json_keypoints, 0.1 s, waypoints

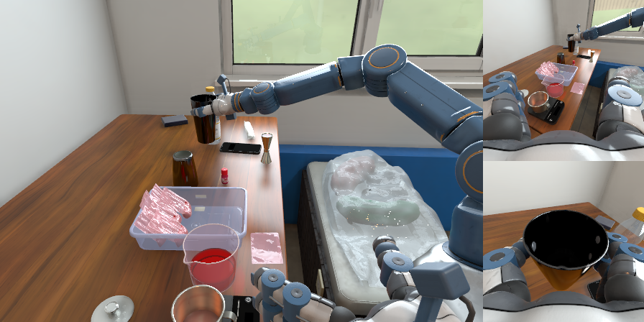R 650 -609 954, 88 -39 -26, -40 -92 0, 77, tips 0 -49 116, 15 52 118, -16 49 117. L 385 105 1021, 45 -89 -7, -89 -45 2, 115, tips 0 72 116, 15 -71 117, -15 -71 117. Camera 457 320 1260, 8 -88 -47, -100 -8 -1
{"right": {"points": [543.9, -562.4, 985.5, 669.3, -564.4, 953.8, 630.7, -653.0, 954.0], "thumb": [0.0, -48.9, 116.1], "index": [15.0, 51.6, 117.6], "middle": [-15.5, 49.1, 117.3]}, "left": {"points": [331.3, 212.1, 1029.4, 324.6, 74.9, 1022.7, 444.9, 135.2, 1019.4], "thumb": [0.0, 72.0, 115.6], "index": [15.2, -70.7, 117.3], "middle": [-15.2, -70.7, 117.3]}}

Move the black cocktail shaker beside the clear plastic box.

{"right": {"points": [518.4, -553.2, 987.1, 641.1, -551.8, 955.4, 614.9, -629.2, 955.5], "thumb": [0.0, -40.3, 115.8], "index": [15.3, 43.6, 117.6], "middle": [-15.2, 42.4, 117.2]}, "left": {"points": [330.9, 212.2, 1029.4, 324.4, 75.0, 1022.7, 444.6, 135.4, 1019.4]}}
